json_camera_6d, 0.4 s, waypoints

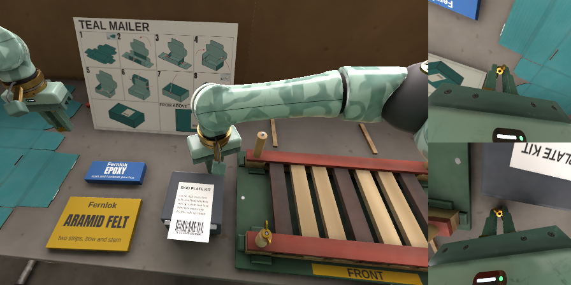R 0 64 523, 0 62 79, -95 25 -20, 13. L -398 -43 530, 0 62 78, -100 6 -5, 13. Base. Head 5 52. Camera 1292, 0 -61 -79
{"right": {"position": [0.000, 0.064, 0.523], "rotation": [0.322, 0.746, -0.583, -0.947, 0.251, -0.202], "gripper": 0.013}, "left": {"position": [-0.398, -0.043, 0.530], "rotation": [0.077, 0.780, -0.621, -0.997, 0.060, -0.048], "gripper": 0.013}, "base": [0.000, 0.000, 0.000], "head": [0.087, 0.908]}

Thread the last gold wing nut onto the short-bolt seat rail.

{"right": {"position": [0.032, 0.008, 0.438], "rotation": [0.322, 0.746, -0.583, -0.947, 0.251, -0.202], "gripper": 0.000}, "left": {"position": [-0.295, -0.047, 0.501], "rotation": [0.084, 0.778, -0.623, -0.996, 0.063, -0.056], "gripper": 0.000}, "base": [0.000, 0.001, 0.000], "head": [0.087, 0.908]}
